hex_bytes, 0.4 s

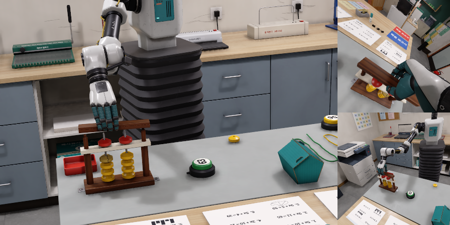R -206 582 1643, 9 100 2, 21 0 -98, 25, tips 18 26 124, 22 66 126, 4 66 125, -12 65 121, -28 86 110. Base. Camera 1590, -2 32 95, 100 6 0

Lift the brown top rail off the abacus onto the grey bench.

7FB80F7CE800800800E5D80080B7F38047F37F9800800800800800800800800800800800800
